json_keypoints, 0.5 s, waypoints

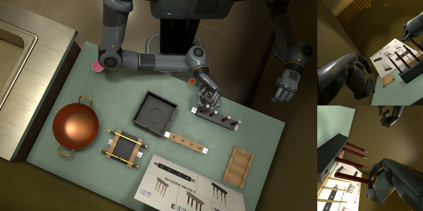R 446 73 156, 94 -32 -10, 34 88 34, 0, tips 17 35 106, 25 54 108, 6 45 64, -14 42 57. L 405 354 132, 69 -32 -65, -59 27 -76, 4, tips 17 -31 107, 25 -60 109, 6 -44 75, -13 -41 67. Base. Camera 594 -114 1159, -16 0 -99, 0 100 0
{"right": {"points": [332.9, 111.2, 168.0, 442.6, 63.7, 153.1, 449.3, 81.3, 159.9], "thumb": [17.0, 34.8, 106.5], "index": [24.6, 54.4, 108.3], "middle": [5.6, 44.8, 63.7], "ring": [-13.5, 42.4, 56.5]}, "left": {"points": [322.2, 391.9, 209.4, 398.4, 356.9, 122.7, 412.6, 350.4, 141.2], "thumb": [16.6, -31.5, 107.0], "index": [25.2, -60.5, 108.6], "middle": [5.6, -43.9, 75.1], "ring": [-13.1, -40.5, 66.5]}, "base": [0.0, 0.0, 0.000]}

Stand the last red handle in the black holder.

{"right": {"points": [332.3, 110.8, 147.5, 443.2, 65.3, 135.6, 449.4, 83.0, 142.7], "thumb": [18.0, 38.9, 104.5], "index": [24.7, 49.0, 105.2], "ring": [-13.4, 42.4, 56.4]}, "left": {"points": [322.2, 391.7, 209.5, 398.3, 356.7, 122.7, 412.6, 350.2, 141.3], "thumb": [16.7, -31.8, 107.0], "index": [24.9, -60.2, 108.5], "middle": [5.6, -43.9, 75.2], "ring": [-13.3, -40.6, 66.0]}, "base": [0.2, 0.0, 0.000]}
